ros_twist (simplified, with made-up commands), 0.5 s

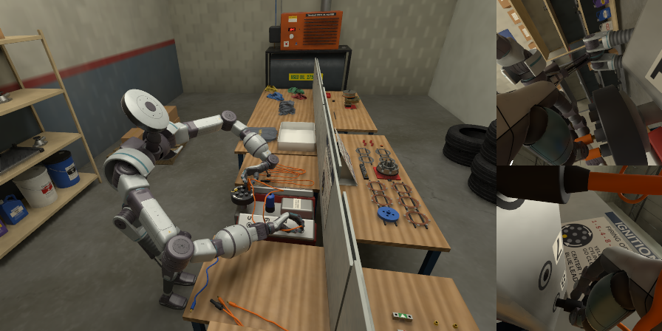R 915 -60 83, 88 5 -47, 24 80 54, 12, tips 21 41 153, 33 75 155, 8 73 154. L 582 201 173, -3 -98 -17, 98 0 -17, 7, tips 21 -43 153, 35 -70 155, 9 -72 155. Base. Camera 875 -1159 1148, -18 84 -52, 98 18 -4

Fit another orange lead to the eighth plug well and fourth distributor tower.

right_twist: {linear: {x: 0.000, y: 0.000, z: 0.000}, angular: {x: 0.00, y: 0.00, z: 0.00}}
right_gripper: {position: 0.000}
right_thumb: {thumb_x: 0.000, thumb_y: 0.000, thumb_z: 0.000}
right_index: {index_x: 0.000, index_y: 0.000, index_z: 0.000}
right_middle: {middle_x: 0.000, middle_y: 0.000, middle_z: 0.000}
left_twist: {linear: {x: 0.005, y: 0.000, z: -0.015}, angular: {x: 0.00, y: 0.00, z: 0.00}}
left_gripper: {position: 0.000}
left_thumb: {thumb_x: 0.010, thumb_y: -0.051, thumb_z: -0.036}
left_index: {index_x: -0.008, index_y: 0.026, index_z: -0.016}
left_middle: {middle_x: -0.004, middle_y: 0.024, middle_z: -0.016}
cmd_vel: {linear: {x: 0.000, y: 0.000}, angular: {z: 0.000}}
